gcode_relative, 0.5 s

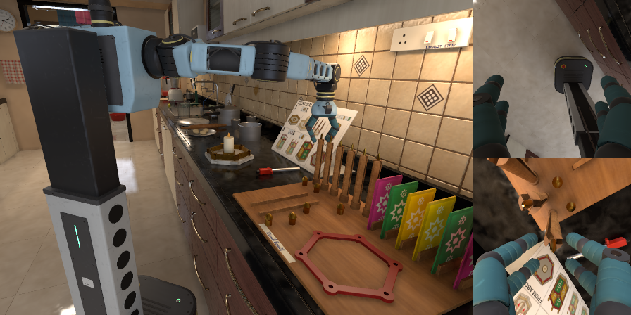R 335 -652 184, -1 -1 -100, -21 98 -1, 33, tips 18 -25 131, 19 25 131, -19 25 131, -19 -24 131. L 378 250 359, 0 0 -100, 0 -100 0, 112, tips 19 66 131, 19 -66 131, -19 -66 131, -19 66 131. Base. Camera -618 -666 415, 89 32 -32, 34 -94 1

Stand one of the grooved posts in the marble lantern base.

T1 G91 G1 X0.2 Y0.6 Z-1.6 A0.0 B0.0 C0.0 S12.8
T1 M100 (thumb) 0.0 12.2 0.0
T1 M100 (index) 0.0 -12.4 -0.1
T1 M100 (middle) 0.0 -11.4 -0.1
T1 M100 (ring) 0.0 11.3 -0.1
